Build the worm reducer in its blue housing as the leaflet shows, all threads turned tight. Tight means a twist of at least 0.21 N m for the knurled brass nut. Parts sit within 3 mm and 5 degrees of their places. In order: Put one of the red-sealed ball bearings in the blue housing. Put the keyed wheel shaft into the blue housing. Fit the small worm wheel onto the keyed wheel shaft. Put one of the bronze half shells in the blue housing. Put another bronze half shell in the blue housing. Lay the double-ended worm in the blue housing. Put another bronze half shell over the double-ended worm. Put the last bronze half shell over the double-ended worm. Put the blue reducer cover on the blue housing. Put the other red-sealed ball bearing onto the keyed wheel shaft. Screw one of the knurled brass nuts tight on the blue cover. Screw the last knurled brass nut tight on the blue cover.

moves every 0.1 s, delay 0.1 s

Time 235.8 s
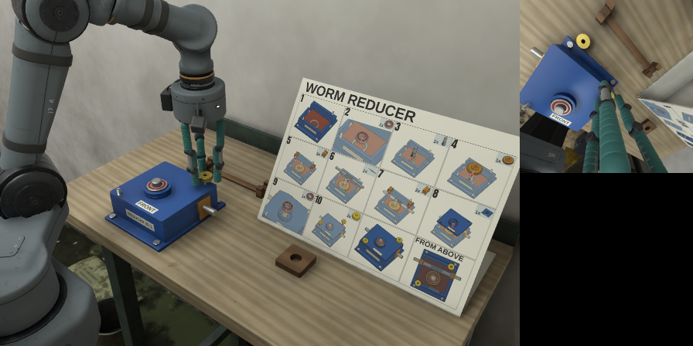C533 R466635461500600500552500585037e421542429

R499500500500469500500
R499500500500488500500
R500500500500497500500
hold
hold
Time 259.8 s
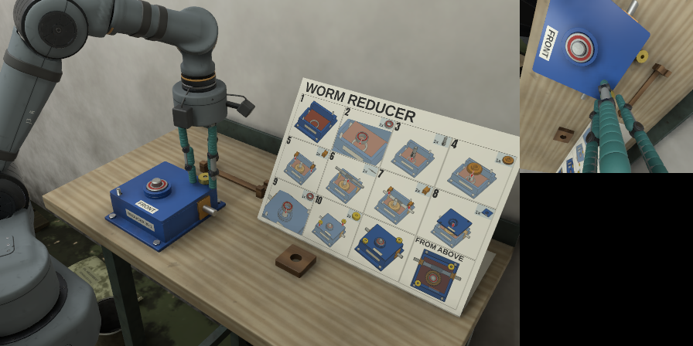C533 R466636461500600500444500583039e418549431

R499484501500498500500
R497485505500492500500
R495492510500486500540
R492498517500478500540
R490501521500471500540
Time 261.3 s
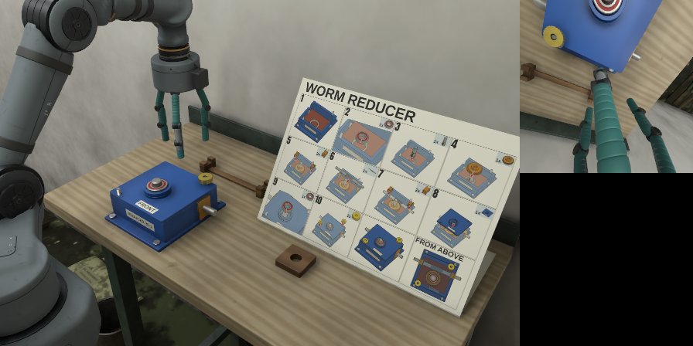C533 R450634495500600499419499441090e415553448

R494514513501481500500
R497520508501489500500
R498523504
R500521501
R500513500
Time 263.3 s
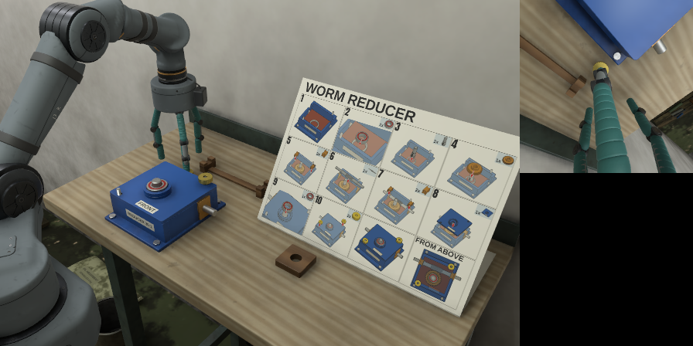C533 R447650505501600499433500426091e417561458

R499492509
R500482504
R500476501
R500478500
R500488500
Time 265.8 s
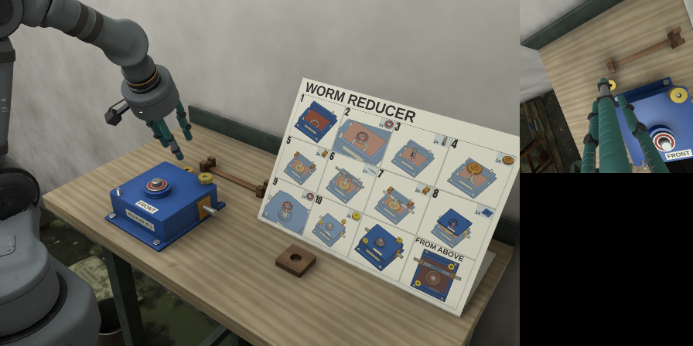C533 R448632488517589542597491478048e398539421

R501498492500479488500
R501499495499485491500
hold
R500500499500498499500
hold
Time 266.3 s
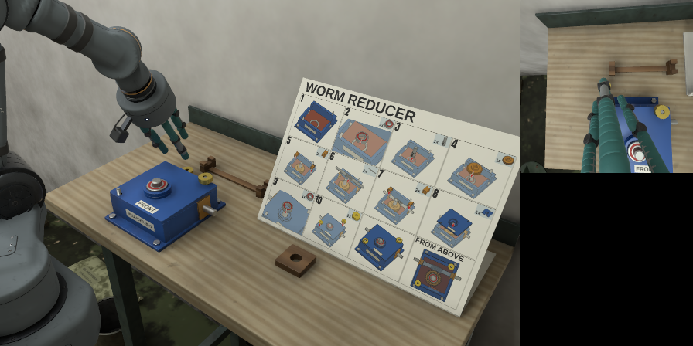C533 R449632486519587546598478500048e396538418

R500500500
hold
R500499502498499501500
R500499503495499502500
R502507505490500504500
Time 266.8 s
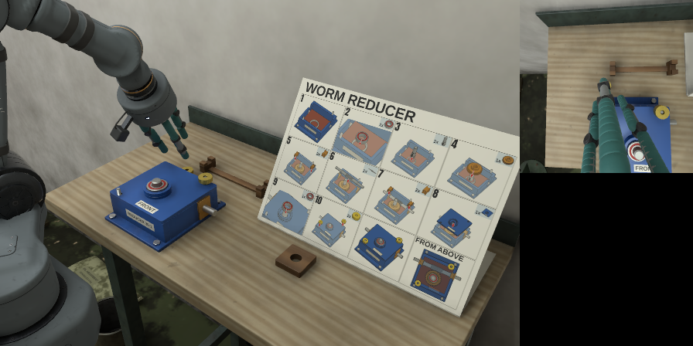C533 R449631486518588543598480502048e397538419

R503517507486500506500
R504524509483500507500
R504526509482501507500
R504526509482501507500
R504525509483500507500
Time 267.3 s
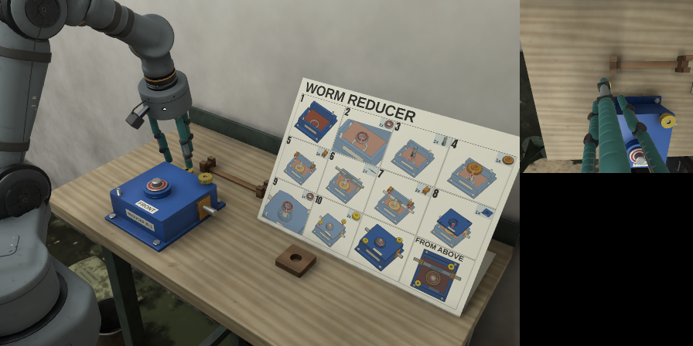C533 R450643491505599513600494505048e413545439

R503523507488499505500
R502519504493500503470
R500510501497500501500
R500503500
hold
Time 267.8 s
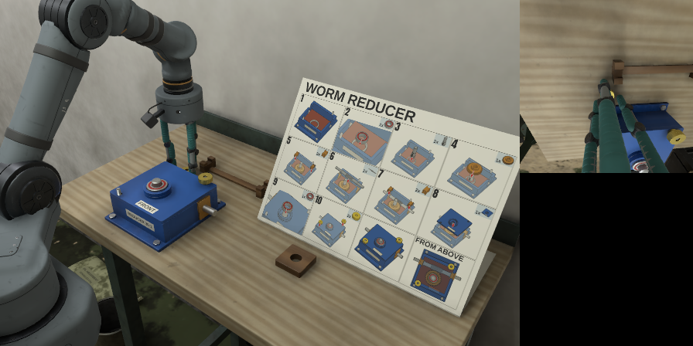C533 R452651493500600499600500506031e420552450

hold
hold
hold
hold
hold
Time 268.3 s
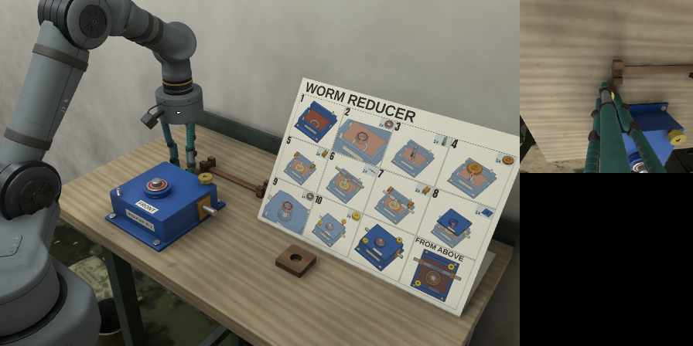C533 R452651493500600500600500506028e420552450

hold
R500487500
R500474500
R499466498501498500500
R496465496503495499500e487489483
R492470490507487497500
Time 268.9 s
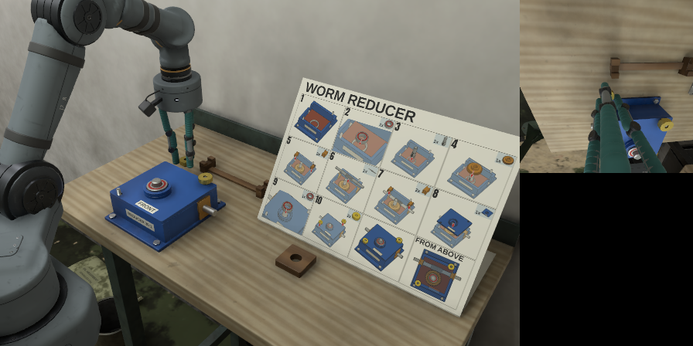C533 R451640492500600501600499508028e417548444

R488478483511480494500
R486486479513477492500
R485491477513475490500
R482493475511471488500
R480493471508469487500
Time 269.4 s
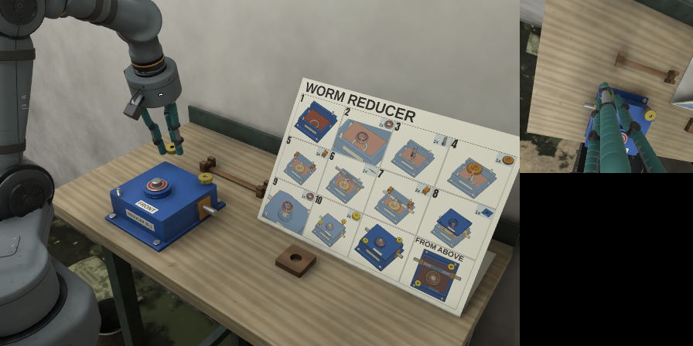C533 R444631482510596526587479544028e398538419

R478495467501466488500e465499466
R477497465494465489500e468501478
R477498467488466493500e478500491
R479499469483469496500e489499500
R482500471481472499500
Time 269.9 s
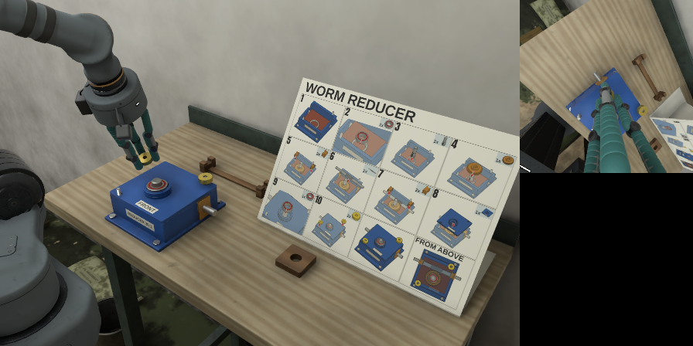C533 R432628465509595528539470587028e382538408

R483501472481474501500
R486501476484477502500
R489501481487481503500
R493505487491487503500
R496508493495494502500
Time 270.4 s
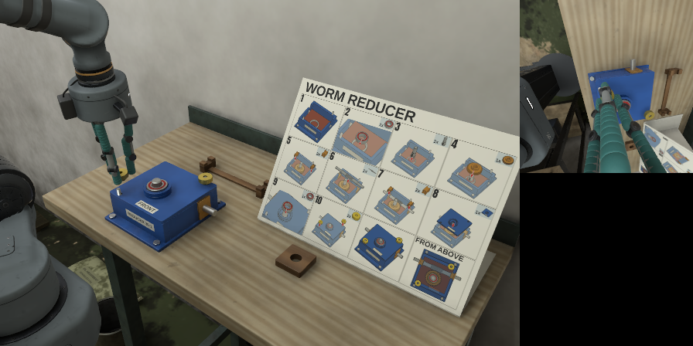C533 R424629453501600503499497600028e385538410

R498506497498498501500
hold
R500500500
hold
hold
R501501501499500499500
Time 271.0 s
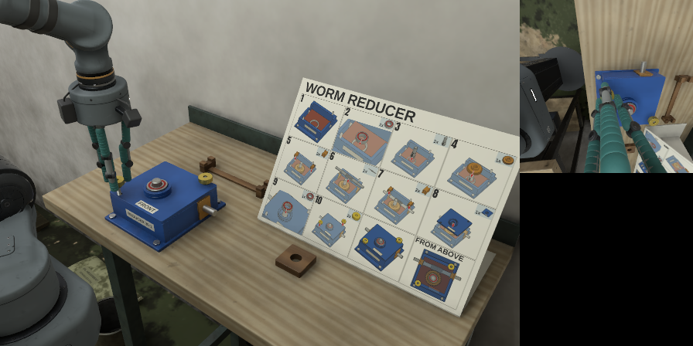C533 R423631451500600500495500600028e385538411

R501502501
R500504500
R500507500
R500508500
R501507500
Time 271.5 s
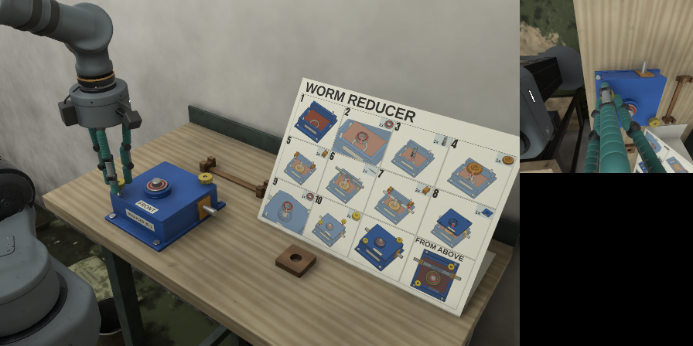C533 R423633452500600499495501600028e386538412

R501504500
R501501500
hold
hold
R501501500500523500500
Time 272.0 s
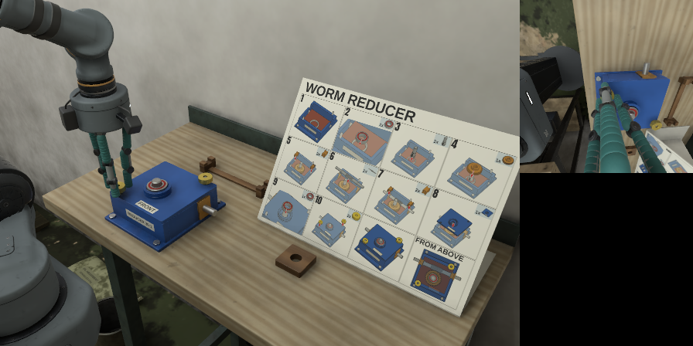C533 R423635452500600499499501600028e386538412

R501501500501546500500
R501501500501556499500
R501501500500556499500
R501501500500556500500
R501501500500556500500
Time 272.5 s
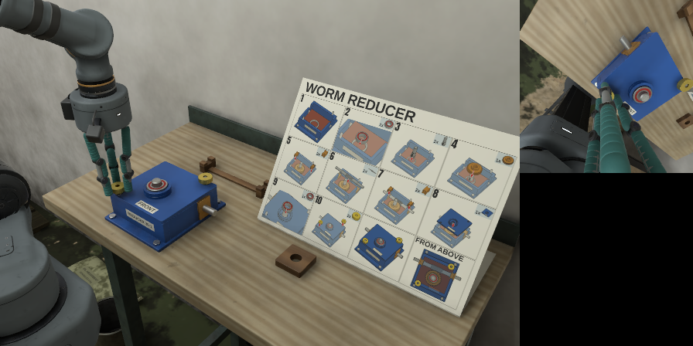C533 R423635452500600500585500553028e386538412

R501501500500556499500
R501501500500556499500
R501501500500557500500
R501501500500557500500
R501501500500556499500
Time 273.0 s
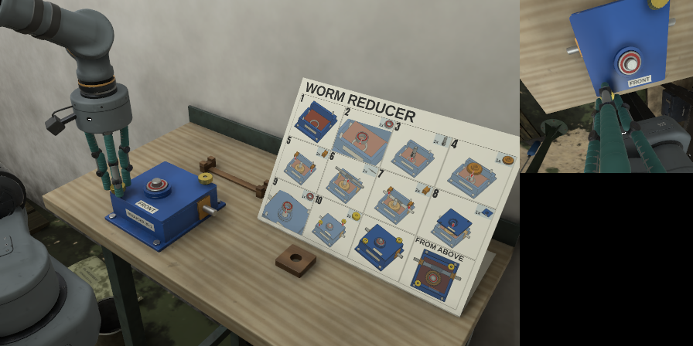C533 R423635452500600500588500453028e386538413

R501501500500556499500
R501501500500556499500
R501501500500556499500
R501501500500556499500
R501501500500557499500
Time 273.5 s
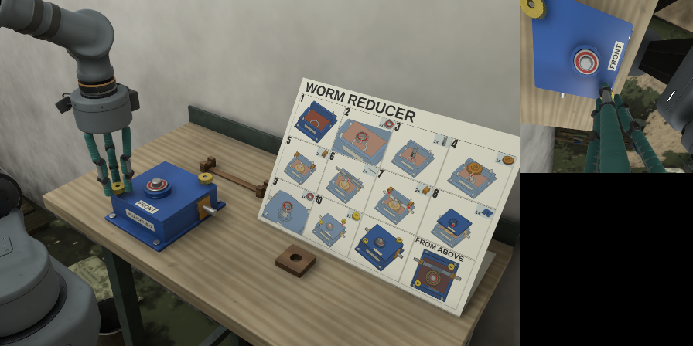C533 R423635452500600500514500401028e385538413

R501501500500557499500
R501501500500556499500
R501501501500556499500
R501501501500556499500
R501501501500556499500
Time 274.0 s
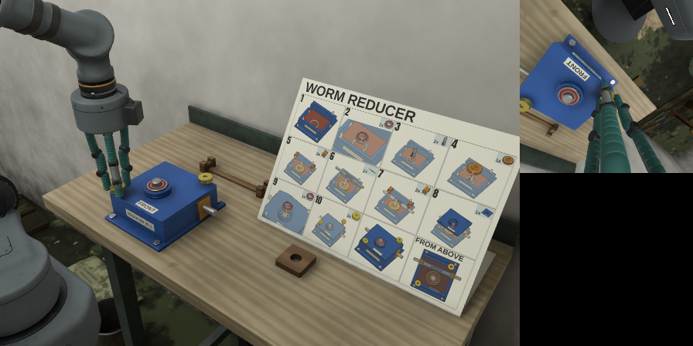C533 R423635452500600500421500438028e385538413

R501501501500556499500
R501501501500556499500
R501501501500556499500
R501501501499556499500
R501501501499553499510
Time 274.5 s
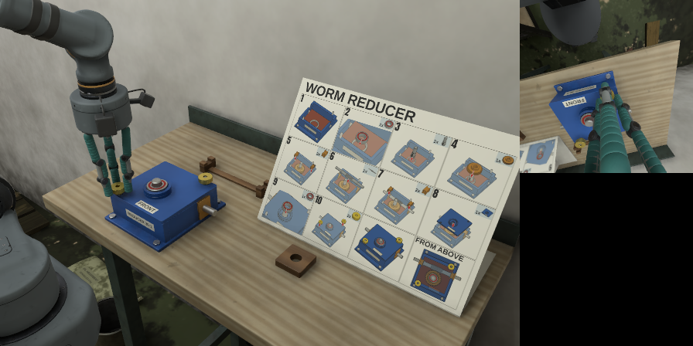C533 R423635452500600500407500537028e385538413

R501501500500535500508
R501500500500510500500
R500500500500481500500
R499500500500459500500
R500500500500450500500
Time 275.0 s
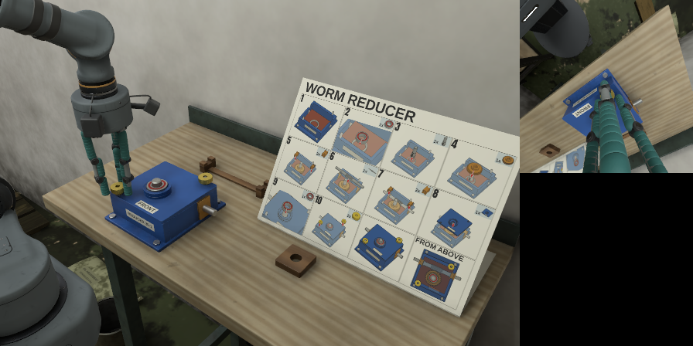C533 R423635452500600500407500537037e385538413

R500500500500448500500
R500500500500448500500e498502501
R500500500500448500500
R499500499500448500500
R501500500500448500500
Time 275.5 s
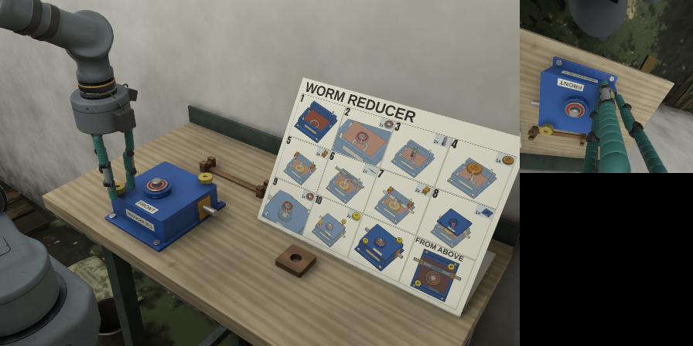C533 R423635451500600500417500444037e385539413

R501500501499448500500
R500500500499448500500
R499500500500448500500
R500500500500448501500
R500500500500448501500
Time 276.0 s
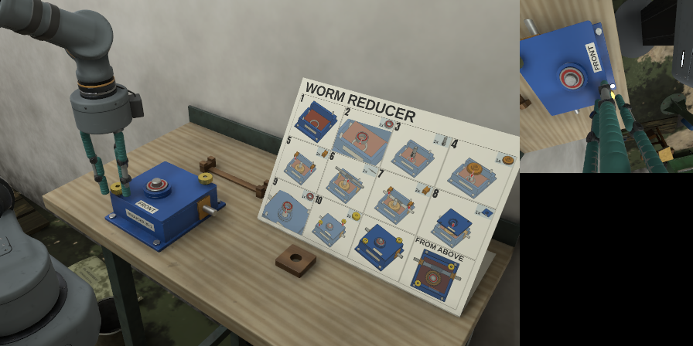C533 R424635452500600500510500401037e385538413

R500500500500449500500
R500500500500449500500
R500500500499448500500
R500500500499448501500
R500500500500448501500
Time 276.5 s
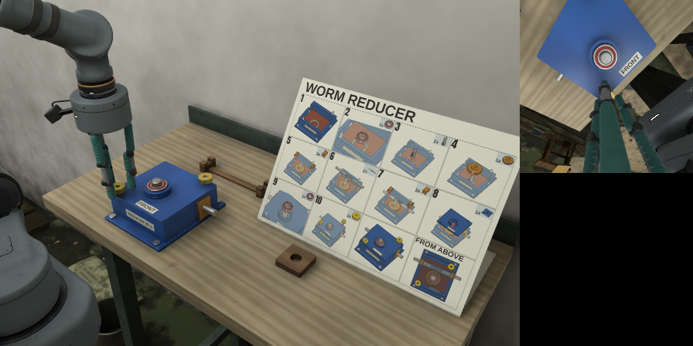C533 R424635452501600499583499444037e386538413

R500500500500448501500
R500500500500448500500e498501502
R500501500500448500500
R500500499500448500500
R501500500499448500500
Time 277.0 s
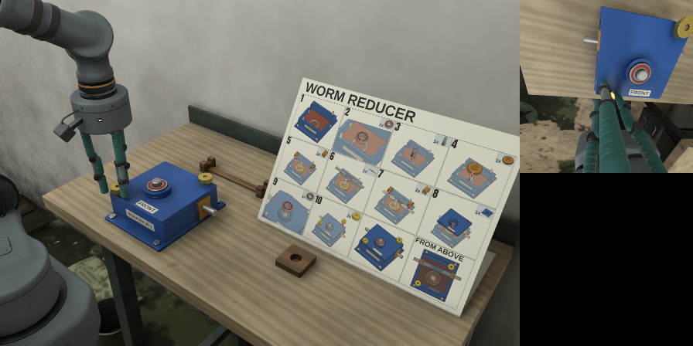C533 R423635452500600500593500537037e385538413

R501500500499448500500
R499500500500448500500
R500500500500448500500
R500500500500448500500
R500500500499452501482
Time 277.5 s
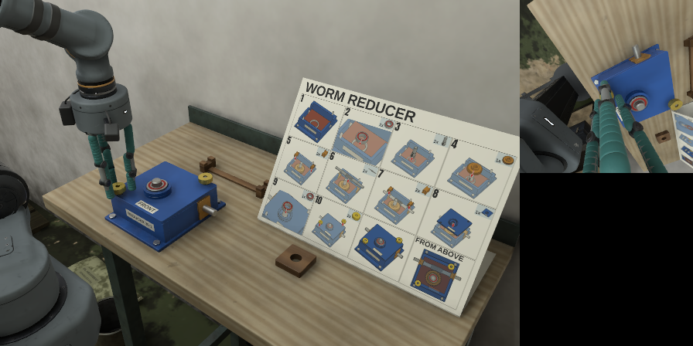C533 R424635452501600500520500598037e386538412

R500500500500469501500
R500500500500488500500
R500500500500497500500
hold
R501500500
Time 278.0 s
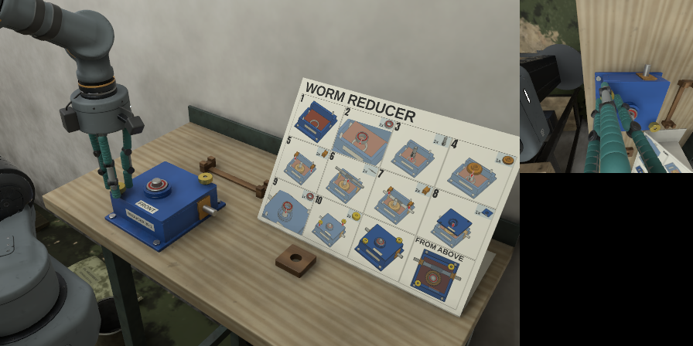C533 R423635452500600500491500600029e387538412

hold
hold
hold
R501500500500524499500
R501500500500547499500
R501500500500555499500
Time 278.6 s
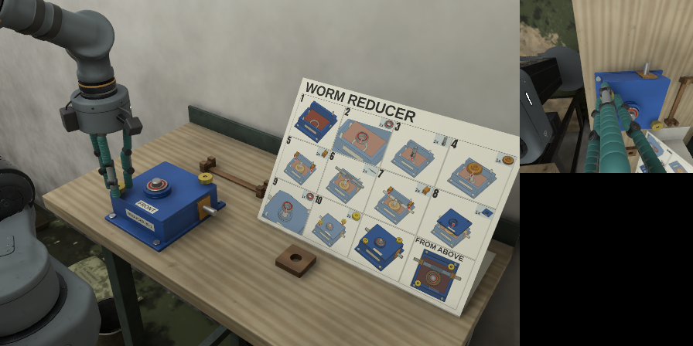C533 R423635452500600500516500599028e387538412

R501500500500555499500
R501500500500555499500
R501500500500556499500
R501500500500556499500
R501500500500555499500
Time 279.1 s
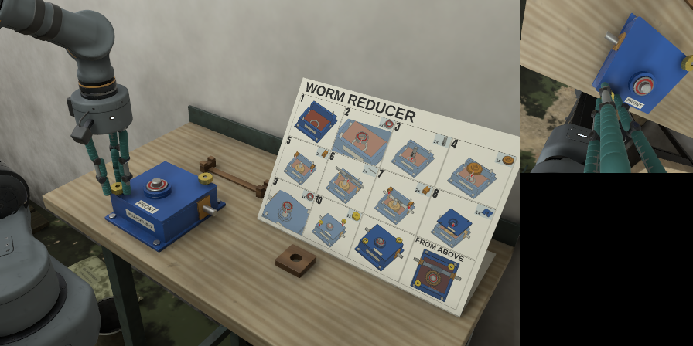C533 R423635452500600500593500536028e386538413

R501500500500555499500
R501500500500556499500
R501500501500556499500
R501500501500555499500
R501500501500556499500
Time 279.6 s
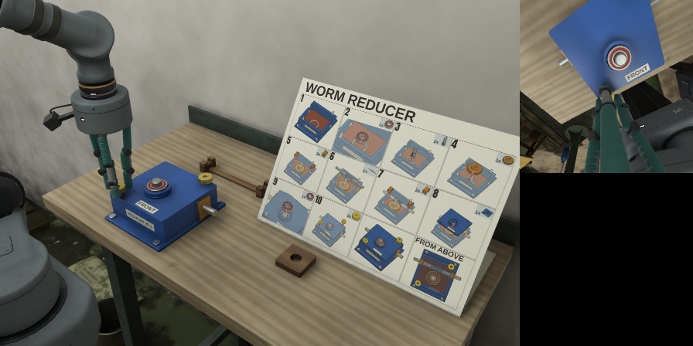C533 R423635452500600500578500438028e386538413

R501500500500556499500
R501500500500555499500
R501500500500555499500
R501500500500556499500
R501500500500556499500
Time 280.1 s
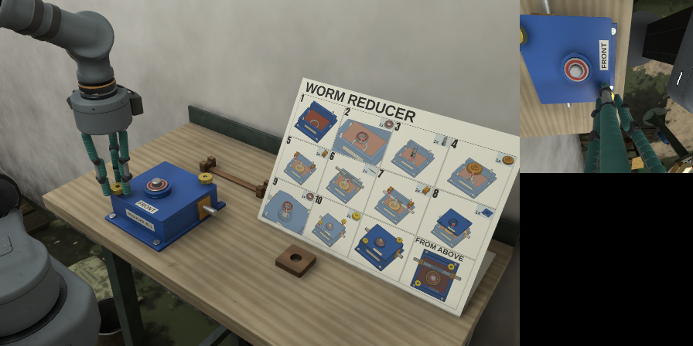C533 R423635452500600500486500401028e385538413

R501500500500556499500
R501500500499556499500
R501500500499555499500
R501500500500555499500
R501500500500556499500
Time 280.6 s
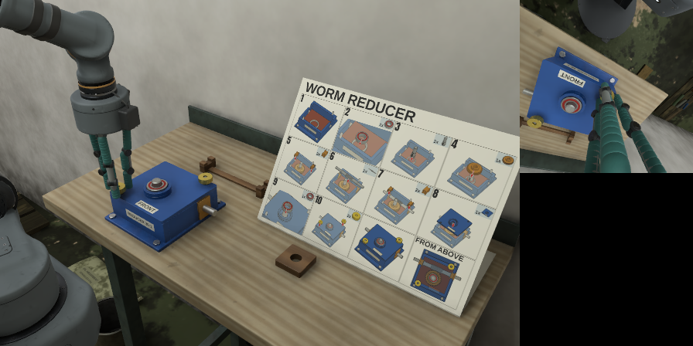C533 R423635452500600500407500463028e385538413

R501500500500556499500
R501500500500555499500
R501500500500552499510
R501500500500534500508
R500500500500510500500
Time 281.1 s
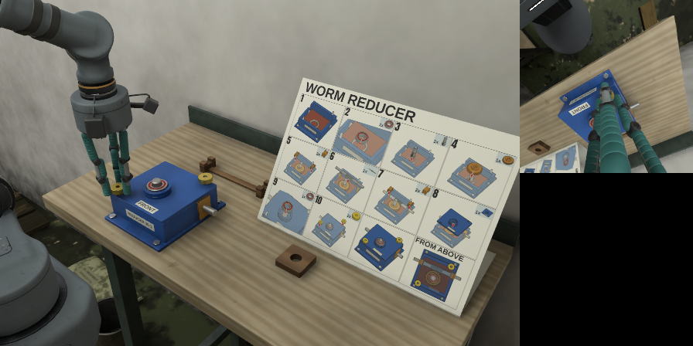C533 R424635452501600500418500557034e385538413

R500500500499480500500
R499500500499456500500
R500500500500446500500
R500500500500444500500e498502500
R499500500500444501500
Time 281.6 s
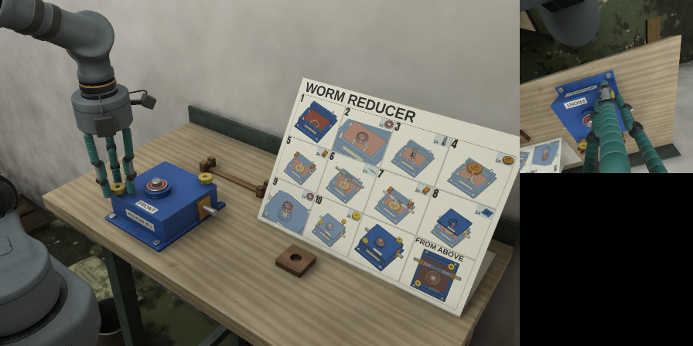C533 R424635452501600500400501501037e385538413

R499500500500445501500
R501500500500445500500
R501501500500444500500
R499500500500444500500
R500500500500445500500
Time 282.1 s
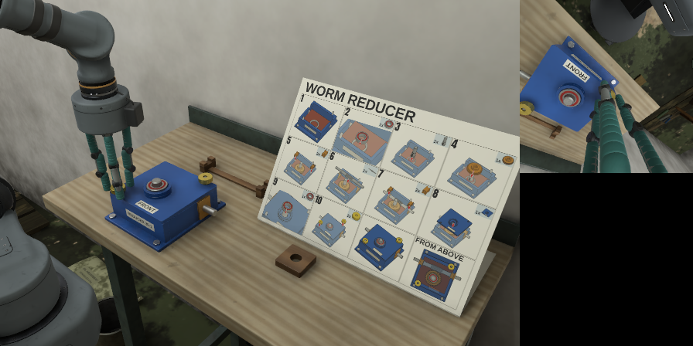C533 R424635452500600500449500414037e385538413

R500500500500445500500
R500500500500445501500
R500500500499444501500
R500500500499444500500e499501502
R500500500500445500500
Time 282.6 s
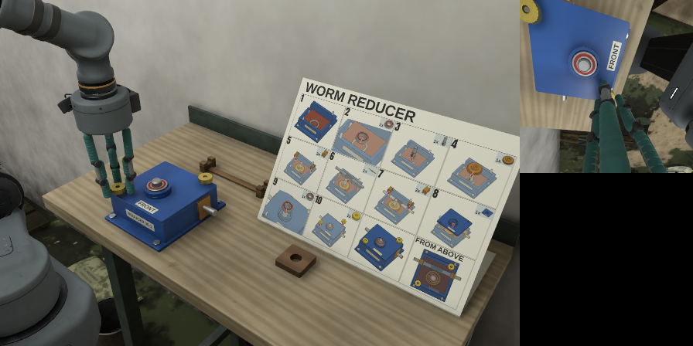C533 R424635452500600499549499413037e385538413

R499500499500445500500
R501500500500444500500
R501500500499444501500
R499500500499445501500
R500500500500445500500
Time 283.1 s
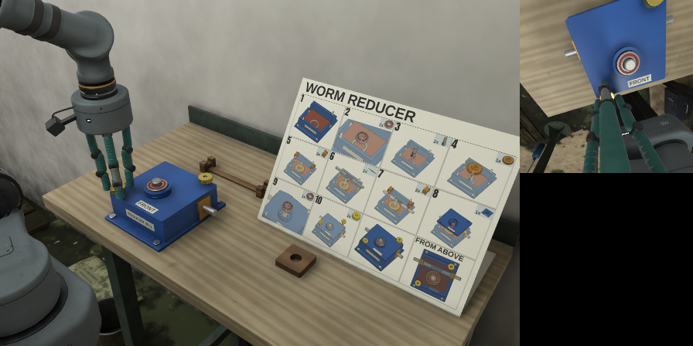C533 R423635452500600499600500508037e386538413

R501500500500445500500
R500500500500444500500
R500500500499444501500e500500502
R500500500499444500500
R499500500500445500500
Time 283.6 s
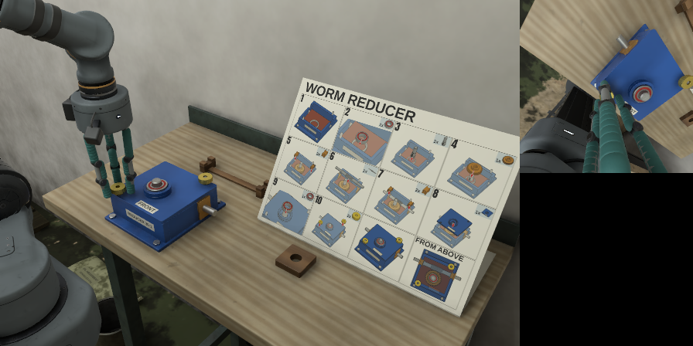C533 R424635452500600499552500586037e386538413

R500500500500449500482
R501500500500467501500
R500500500500486500500
hold
hold
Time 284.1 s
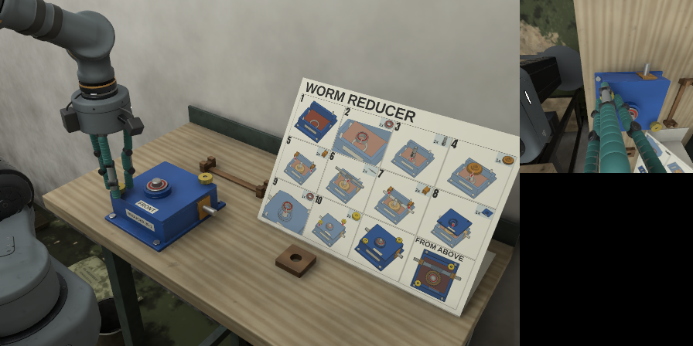C533 R423635452500600500492500600029e386538412

hold
R501500500500524500500
R501500500500547500500
R501500500500555500500
R501500500500555500500
